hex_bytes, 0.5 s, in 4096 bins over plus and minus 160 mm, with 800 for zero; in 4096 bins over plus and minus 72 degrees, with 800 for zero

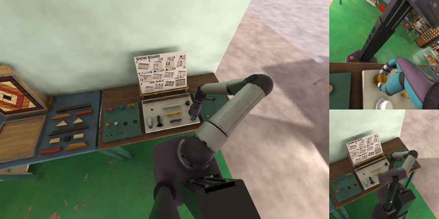R 236 819 402, 0 100 -1, -40 -1 -92, 25, tips 14 25 124, 24 65 125, 6 65 126, -10 43 56, -22 42 51. Base. Head -12 60. Camera 1751, 0 87 50, 100 0 0

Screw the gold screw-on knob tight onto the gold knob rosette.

7FA8118048047DCE53E658077EE80E80080080080780E810800800800800800800800800800800800
